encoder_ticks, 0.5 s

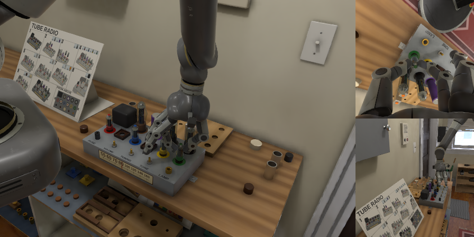R joints 23 44 29 117 -44 36 -118, 516 28 107, -5 4 -100, -77 64 6, 14, tips 0 -19 175, 30 94 176, 0 18 177, -30 94 176. Torso joints 885. Base. Camera 53 -463 610, 57 63 -52, 77 -63 7
2305,2548,2374,3379,1542,2453,703,14,0,-19,175,30,94,176,0,18,177,-30,94,176,885,0,0,2048

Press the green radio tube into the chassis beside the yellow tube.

2300,2557,2368,3376,1538,2446,709,1,0,-3,169,30,94,176,0,-6,167,-30,94,176,885,0,0,2048
